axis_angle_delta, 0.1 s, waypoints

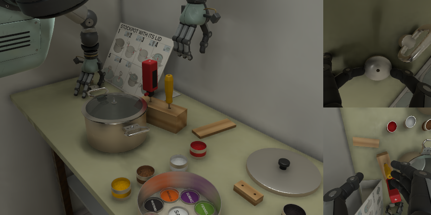R 603 -105 288, 0 0 -100, -99 15 0, 58, tips 0 -39 145, 23 37 146, 0 37 146, -23 37 146. L 578 418 7, 0 2 -100, 98 22 1, 48, tips 0 35 132, 23 -94 136, 0 -31 131, -23 -95 135. Base. Camera -158 -659 588, 65 59 -47, 67 -74 0

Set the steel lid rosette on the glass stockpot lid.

right position: 0.0 0.0 0.0; rotation: -0.05 0.88 -0.47 0.3; gripper: 5.9; thumb: 0.0 0.0 0.0; index: 0.0 0.0 0.0; middle: 0.0 0.0 0.0; ring: 0.0 0.0 0.0
left position: 0.0 0.1 0.9; rotation: -0.26 0.48 -0.83 0.9; gripper: 3.4; thumb: 0.0 -0.5 -0.2; index: 0.0 0.2 0.1; middle: 0.0 0.6 -0.1; ring: 0.0 0.3 0.2
base: -0.1 0.0 0.0
